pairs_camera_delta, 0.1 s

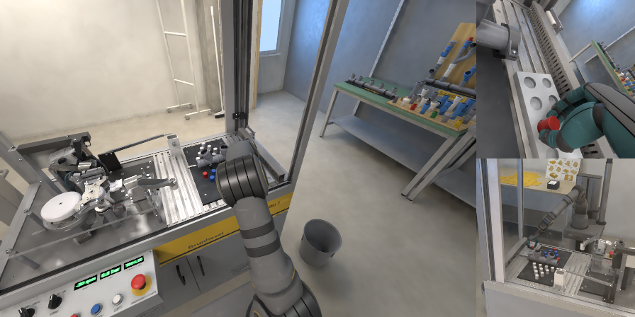R 69 46 867, 0 76 65, 50 -56 66, 16, tips 13 26 104, 18 54 105, 4 54 105. Base. Camera 619, 0 -76 -65

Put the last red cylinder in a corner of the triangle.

position x=-1 y=-12 z=-9 rotation rx=-0.5 ry=-0.3 rz=+0.4 grip=-15 thumb thumb_x=+0 thumb_y=+2 thumb_z=-1 index index_x=+0 index_y=-3 index_z=-1 middle middle_x=+0 middle_y=-1 middle_z=+0 | base forward=+0 left=+0 turn_left=+0.0
